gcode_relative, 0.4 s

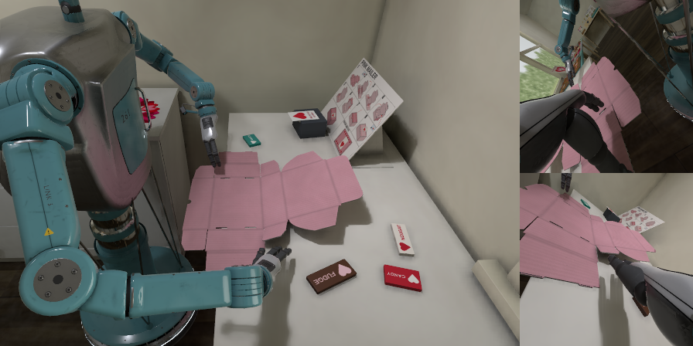R 471 -329 758, 2 10 -99, 57 81 10, 30, tips 55 104 75, 27 143 97, 5 154 102. L 330 187 792, 20 0 -98, -11 99 -2, 96, tips 15 20 118, 21 -114 120, 4 -114 120. Base. Camera 418 -768 1446, 6 79 -61, 100 -6 2

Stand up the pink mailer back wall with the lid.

T1 G91 G1 X52.5 Y23.1 Z-37.0 A7.3 B-7.2 C-0.2 S29.3
T2 G91 G1 X40.2 Y-84.4 Z4.2 A0.4 B-14.2 C-2.1 S96.0
